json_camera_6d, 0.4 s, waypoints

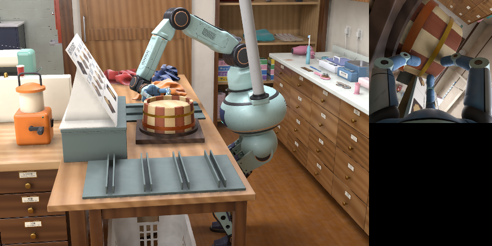R -102 -83 2034, 40 36 -84, 4 -93 -38, 43, tips 0 -30 132, 26 15 133, -26 15 133. Base. Camera 633, 0 -95 -30
{"arm": {"position": [-0.102, -0.083, 2.034], "rotation": [0.914, -0.116, 0.388, 0.041, -0.926, -0.375], "gripper": 0.043, "thumb": [0.000, -0.030, 0.132], "index": [0.026, 0.015, 0.133], "middle": [-0.026, 0.015, 0.133]}, "base": [0.000, 0.000, 0.000]}

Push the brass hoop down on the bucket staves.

{"arm": {"position": [-0.101, -0.090, 2.030], "rotation": [0.914, -0.116, 0.388, 0.041, -0.926, -0.375], "gripper": 0.044, "thumb": [0.000, -0.030, 0.132], "index": [0.026, 0.015, 0.132], "middle": [-0.026, 0.015, 0.133]}, "base": [0.000, 0.000, 0.000]}
